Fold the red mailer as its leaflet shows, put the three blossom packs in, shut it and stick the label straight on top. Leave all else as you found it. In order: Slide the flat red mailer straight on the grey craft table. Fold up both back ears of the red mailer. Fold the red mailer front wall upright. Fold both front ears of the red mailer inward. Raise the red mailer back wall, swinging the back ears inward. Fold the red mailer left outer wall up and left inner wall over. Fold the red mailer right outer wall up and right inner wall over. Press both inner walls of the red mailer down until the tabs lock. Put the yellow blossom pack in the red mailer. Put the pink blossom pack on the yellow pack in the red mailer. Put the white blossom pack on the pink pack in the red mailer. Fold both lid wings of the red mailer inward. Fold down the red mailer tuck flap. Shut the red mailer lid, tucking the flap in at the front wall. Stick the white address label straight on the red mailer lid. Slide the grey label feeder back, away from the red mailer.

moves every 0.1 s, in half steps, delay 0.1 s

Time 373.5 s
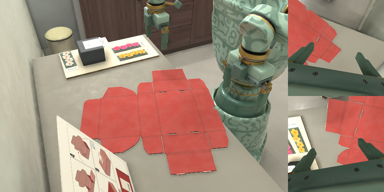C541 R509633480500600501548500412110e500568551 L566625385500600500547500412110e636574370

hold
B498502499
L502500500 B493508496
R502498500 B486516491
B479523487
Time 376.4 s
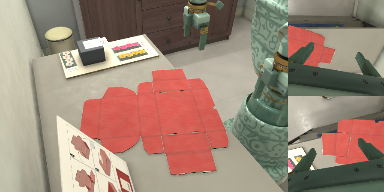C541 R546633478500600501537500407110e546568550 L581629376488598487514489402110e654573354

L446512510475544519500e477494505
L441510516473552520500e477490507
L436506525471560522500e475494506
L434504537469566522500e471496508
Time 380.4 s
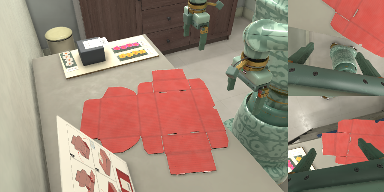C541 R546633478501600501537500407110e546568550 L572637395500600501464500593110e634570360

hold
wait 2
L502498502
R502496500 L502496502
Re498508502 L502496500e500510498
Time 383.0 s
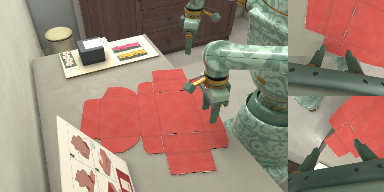C541 R542638475500600500461500408085e542578548 L545650392502600501484500599040e614583366

R488516488500586500493 L458518494499510504500
R489516490500586500500 L486504498
R487516490500586500494
R487518490500582500500
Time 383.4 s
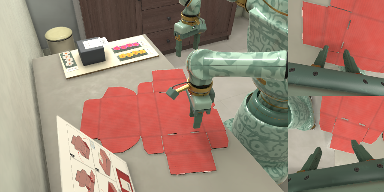C541 R539642473500600501413501450072e540582546 L537654391500600501491499600040e605587372

R488518488498582502494 L500500500
R488516488498584502500
R487516490500584500493
R487518490500584500500
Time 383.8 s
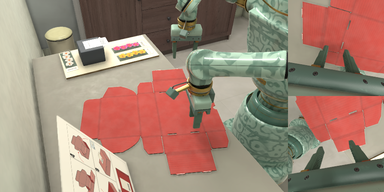C541 R536646470500600500402500518059e538587543 L537654391500600501491499600040e605587372

R487518490500584500494
R488518488500588500500
R486518488500592500493
R484520488500598500500
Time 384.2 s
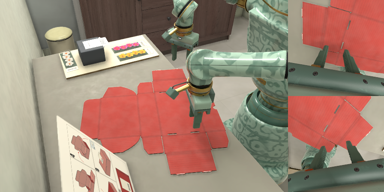C541 R533650468500600501426500568046e537591541 L537654391500600500491500600040e605587372

R484520488500600500494
R487516490498584502500
R493510493498560502500
R497506495500530500500
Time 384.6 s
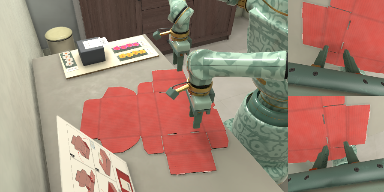C541 R530654465500600500487500599040e536597538 L537654391500600500491499600040e605587372

R500500498500510500500
hold
hold
hold
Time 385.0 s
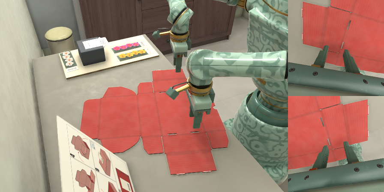C541 R530654465500600500492500600040e536597538 L537654391500600501491499600040e605587372

hold
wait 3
R502538500 L500538498
R504576501 L500578498
R504596501 L499596496
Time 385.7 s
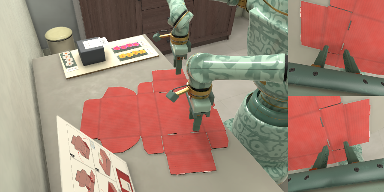C541 R530660465500600500492500600040e536599538 L537659391500600500491500600040e605589371

R502588502 L498586498
R504564503 L502562500
R502540502 L502538500
R498520502 L504520503
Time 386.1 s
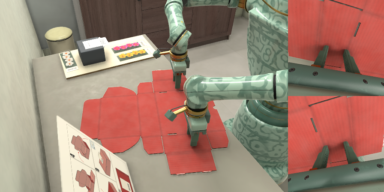C541 R530676465500600500492500600040e535610537 L536676390500600500491500600040e603599371

R493510505500496500500 L505512507500496500500
R482510516500490500500 L511512520500490498500
R470510526500484500500 L517512533500484498500
R461510531500480500500 L521512539500480498500
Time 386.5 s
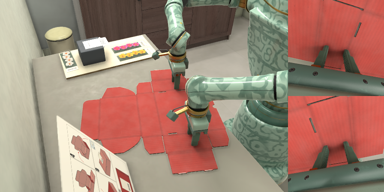C541 R528677468500600500485500599040e535610539 L538676393499600500484500599040e603600371

R459510530500478500500 L522512544500478498500
R459510530500478500500 L522512546500478498500
R461510531500478500500 L522514546500480498500
R466510527500480502500 L518514541500482498500
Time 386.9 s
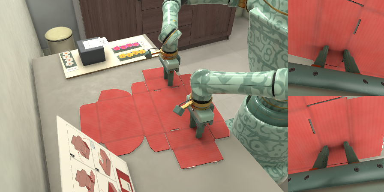C541 R521677473500600501471500596040e535609542 L542676401499600500471500596040e603599371

R471508522500484500500 L517514535502484498500
R480510513 L509514522
hold
hold
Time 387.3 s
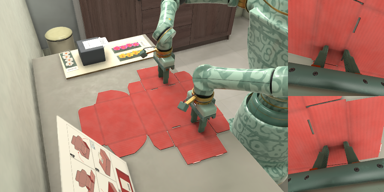C541 R517677476500600501463500593040e535608544 L544676406499600500462500593040e603599371

R495508503 L503512505500500498500
hold
R493508505 L505512509
R493510507 L506512511
R489510508 L508514515
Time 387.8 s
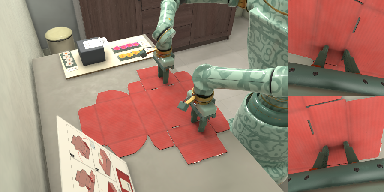C541 R516677476500600501463500593040e535608545 L544676406499600500462500592040e603599371

R486510512 L509514520
R486510512 L509514522
R486510512 L509514520
hold
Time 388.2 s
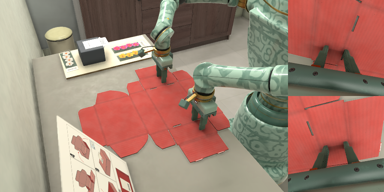C541 R515677477500600501462500593040e535608546 L545676409499600500462500592040e602599372

hold
L503514505
hold
R495506503 L503510505
R495494503 L503498505
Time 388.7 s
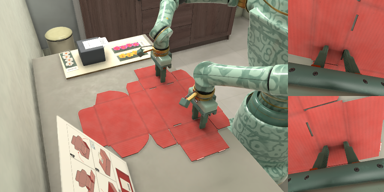C541 R514677478500600500462500593040e535608546 L545676410499600500462500592040e602599372

R495480503500500500505 L502484502502502498505
R494472499498500500500 L494476497
R485474492498500502510 L484476488502500500512
R450486481496500499500 L445486464504500501500
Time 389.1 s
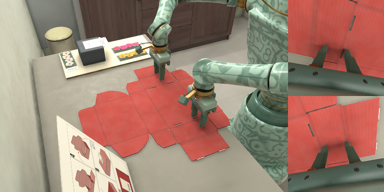C541 R512673478500600500463500593055e535606547 L544673410500600501463499593054e602597372

R418494468494500497510 L410494440506500503510
R406500462492502497500 L397498433506500503500
R408498463492502499505 L399498433506502503505
R427498471494500499500 L423498448504502503500
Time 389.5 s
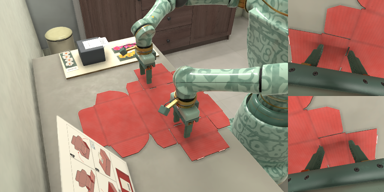C541 R495672472502600496463505593070e535607536 L526672398499600505463495593070e597600378

R456502484 L452502467501500504500
R479512493 L476510484
R492522497 L491522495500500502500
R498524498 L498524500
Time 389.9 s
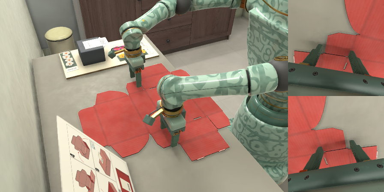C541 R487675469503600494463507593070e537610522 L516674391498600507463493593070e589607388

R502518498 L500518502
R505508493 L499508508
R506502487 L496502516
R506500485 L493502519
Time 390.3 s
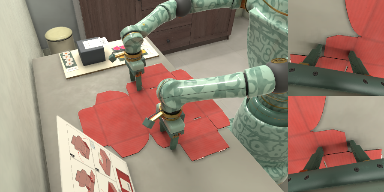C541 R488677467503600494463507593070e537612521 L516676392497600507463493593070e589608389

R506498489 L494502515
R505494491498500500500 L496496512
R506488489 L498490512
R508478489 L498480514
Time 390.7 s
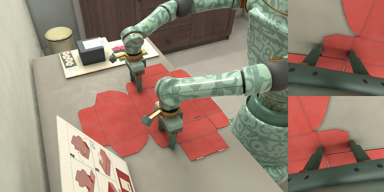C541 R488677466502600495464506593070e537612520 L515676393498600505463494593070e588608391

R508470487 L498472516
R510468485 L497468518
R511472481 L495470520
R510480483 L495478518
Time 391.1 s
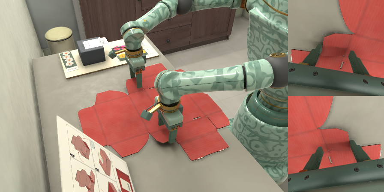C541 R488671465502600495464505593070e538609520 L515670395498600505463494593070e588605391

R508490487 L496490514
R505504497496500497500 L499506506506500501500
R499516506492500497500 L505516495508500503500
R496528512489500494500 L505526491512500504500
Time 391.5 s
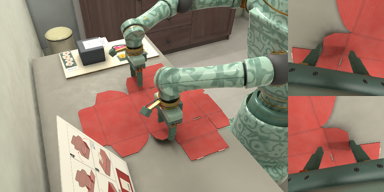C541 R488669465502600494464506593070e538607519 L515669395498600506463493593070e587604392

R496532512489500494500 L506530489512500504500
R499524508488500496500 L505526493512500504500
R501514504490500497500 L505516497510500503500
R502504498492500497500 L499504504507500505500
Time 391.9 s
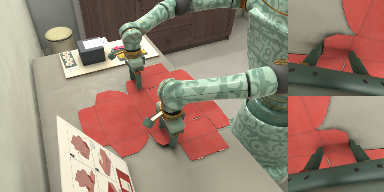C541 R487675467505599487464515592070e537611524 L516675393495599514463485592070e589608387

R505498493494500497500 L497498510508500503500
R505490491490500497500 L497490510510500503500
R503478492485500494500 L499478508515500506500
R505468491479500493500 L498466512521500509500
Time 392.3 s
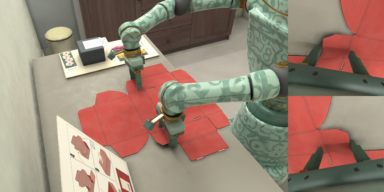C541 R488674466508598481464521591070e536612525 L515674394492598520464479591070e590609386

R508460489475500490500 L498460512525500510500
R508458485475500490500 L495458518525502510500
R509460481477500491500 L493460521523500509500
R512464475481500493500 L492464525517500507500
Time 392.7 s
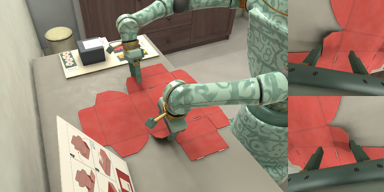C541 R489666463514592465466538586070e536612530 L514666397486592536466461586070e593608381

R514470472486500496495 L490470529512500504495
R515478468492500497500 L489478535508500503500
R515488466496500497484 L489488537506500503484
R515496466 L487498534
